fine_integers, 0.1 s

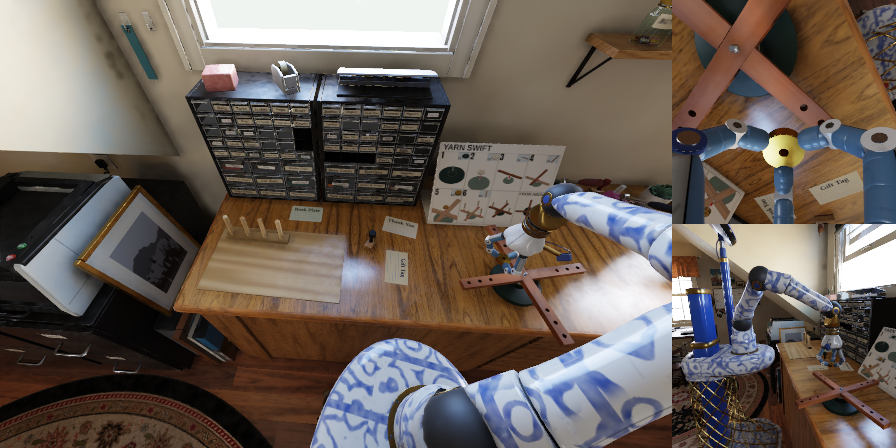R 518 -192 134, 1 2 -100, -57 82 1, 29, tips 0 -23 132, 20 11 132, -20 11 131. Base. Camera 14 171 785, 61 16 -78, 26 -97 0
51819,-19178,13361,-9318,29826,205,2941,0,-2302,13158,1983,1073,13179,-1966,1105,13148,0,0,0

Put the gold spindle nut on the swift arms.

52876,-24201,12235,-11099,29135,-56,1471,0,-1821,12885,1082,773,12779,-1182,727,12692,6,14,0
